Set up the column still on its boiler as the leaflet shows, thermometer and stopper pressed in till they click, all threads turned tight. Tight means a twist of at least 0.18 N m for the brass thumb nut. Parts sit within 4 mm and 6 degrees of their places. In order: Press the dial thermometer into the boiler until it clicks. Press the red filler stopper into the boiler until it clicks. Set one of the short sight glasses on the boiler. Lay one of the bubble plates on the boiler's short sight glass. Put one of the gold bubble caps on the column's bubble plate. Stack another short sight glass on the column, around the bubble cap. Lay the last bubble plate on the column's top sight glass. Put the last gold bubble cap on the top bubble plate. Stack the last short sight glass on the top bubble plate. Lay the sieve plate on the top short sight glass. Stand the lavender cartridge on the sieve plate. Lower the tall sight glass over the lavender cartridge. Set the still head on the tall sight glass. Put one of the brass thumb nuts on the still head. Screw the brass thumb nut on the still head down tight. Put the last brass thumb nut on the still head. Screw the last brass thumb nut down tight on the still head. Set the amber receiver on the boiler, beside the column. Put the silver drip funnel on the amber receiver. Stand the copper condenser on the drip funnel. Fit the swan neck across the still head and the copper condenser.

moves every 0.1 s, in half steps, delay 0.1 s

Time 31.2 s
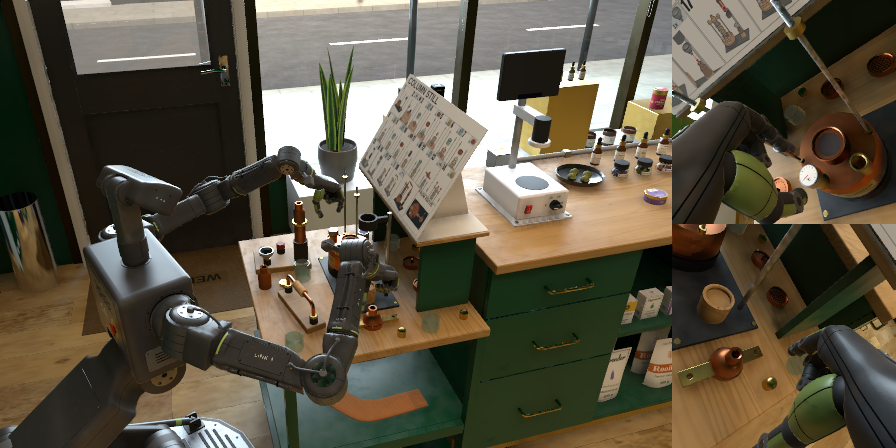C530 R523729553500600500563500578072t515488623i515606624m506544575r490540567l479539559e492718470 L490708640507600506410509458027t515482624i515424625m506456574r490459566l479461559e400700646

L414452544t501492499i501507499m500500499r500500499l500500499
L408476553497502502500t500502500i500498500m500500501r500500501l500500501
L408512557496502505500t500503500
L415542553496502505500r500500501l500500501
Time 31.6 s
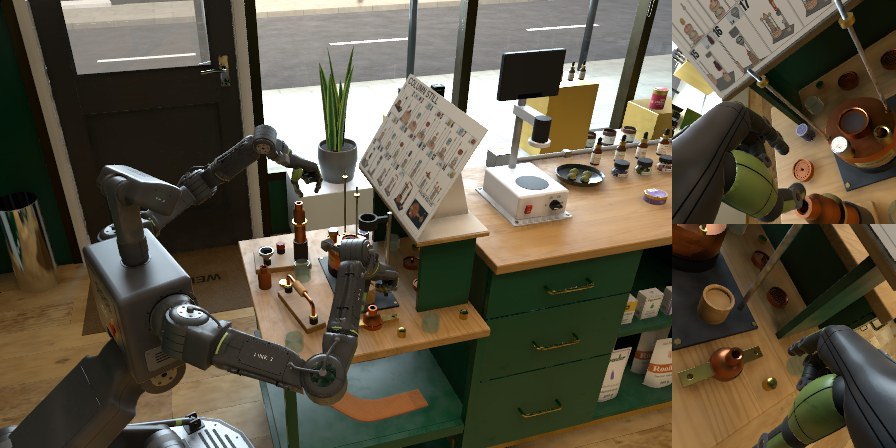C530 R523729553500600500563500578072t515488623i515606624m506544575r490540567l479539559e492717470 L472699649507600505409508459021t515478624i516427625m506457574r490460566l479461559e385700655

L426570541496502505500
L439586530496504505500
L453596519496504505500
L462602511496504505500e431548511
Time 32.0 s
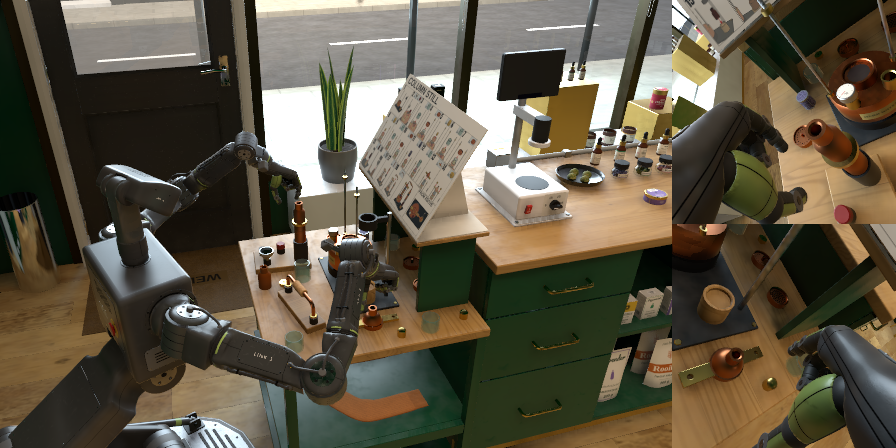C530 R523729553500600500563500578072t515488623i515606624m506544575r490540567l479539559e492717470 L457716658504600502408504460026t515482624i515425625m506457575r490460566l479461560e369713661

L471602502e439542506
L478596500497504502500e457546499
L486582497e467538497
L492564498499502503500
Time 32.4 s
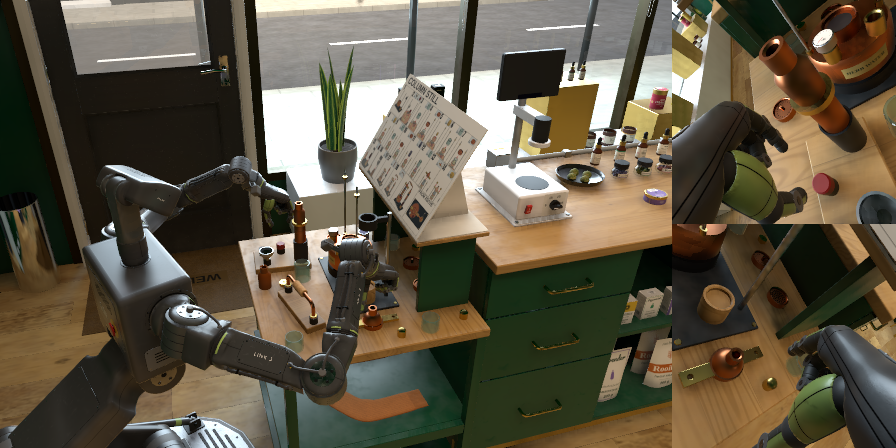C530 R523729553500600500563500578072t515488623i515606624m506544575r490540567l479539559e492718470 L451737658501600500407501463026t515482624i515425625m506457575r490460566l479461560e359722661

L496534498
hold
hold
hold
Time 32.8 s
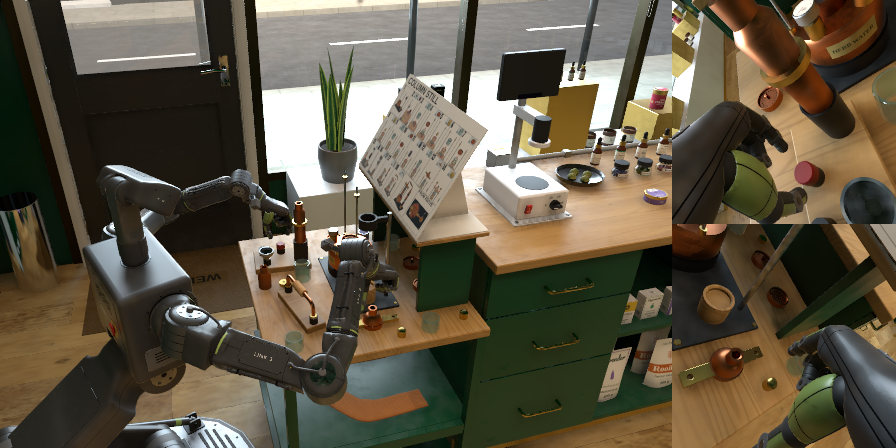C530 R523729553500600500563500578072t515488623i515606624m506544575r490540567l479539559e492718470 L451744658500600500407500463026t515482624i515425625m506457575r490460566l479461560e357723661

hold
hold
L499498498
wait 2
L499498498
hold
L500502500
L500520500
L500538500498502501500
L499542498
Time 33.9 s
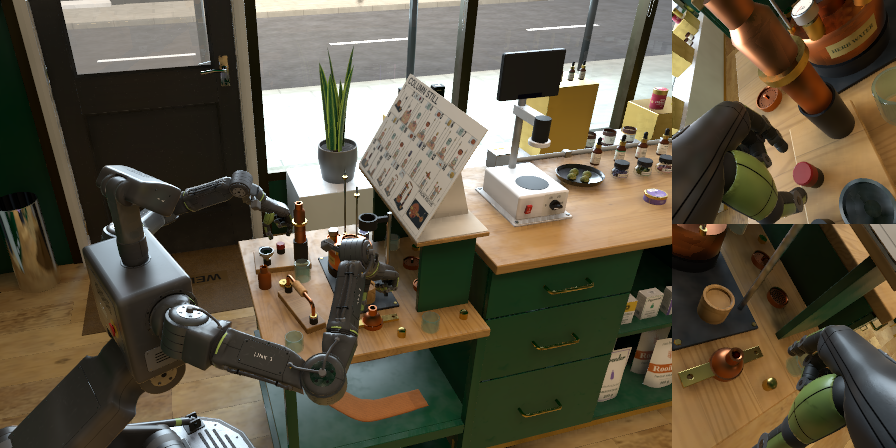C530 R523729553500600500563500578072t515488623i515606624m506544575r490540567l479539559e492718470 L451747658500600500407500464026t515482624i515425625m506457575r490460566l479461560e357725660

L499534498
L496518498
hold
hold
